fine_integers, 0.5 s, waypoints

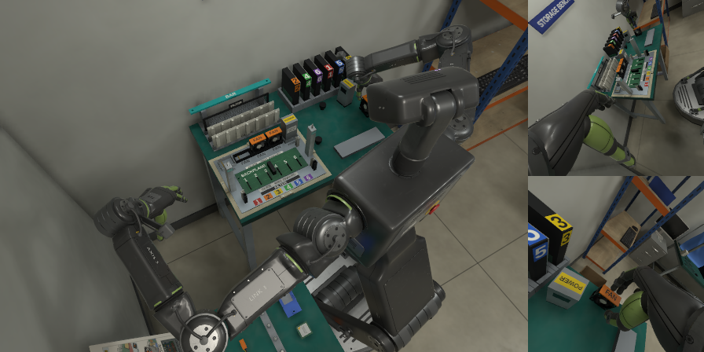R 426 -427 76, 0 0 -100, -13 -99 0, 38, tips 15 21 124, 24 73 125, 7 74 125, -10 40 66, -21 39 59. L 346 447 271, -1 -1 -100, -49 87 -1, 96, tips 15 12 123, 21 -106 124, 4 -106 125, -13 -107 122, -28 -104 102. Base. Camera -139 502 1136, 42 -31 -85, -63 -78 -2
42578,-42670,7582,31350,-2005,24,3803,1503,2055,12406,2359,7324,12537,682,7391,12477,-972,4009,6562,-2110,3949,5913,34584,44651,27097,7948,-30255,155,9600,1506,1199,12309,2111,-10565,12424,398,-10619,12530,-1255,-10690,12154,-2815,-10437,10222,0,0,0

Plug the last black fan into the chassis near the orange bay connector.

41852,-45166,6382,31249,-3522,0,3864,1493,2069,12406,2361,7318,12539,655,7489,12490,-981,4019,6505,-2085,3952,5919,34636,44719,27054,7950,-30249,156,9600,1504,1196,12310,2112,-10563,12425,398,-10617,12531,-1257,-10692,12153,-2817,-10435,10223,-46,-22,2
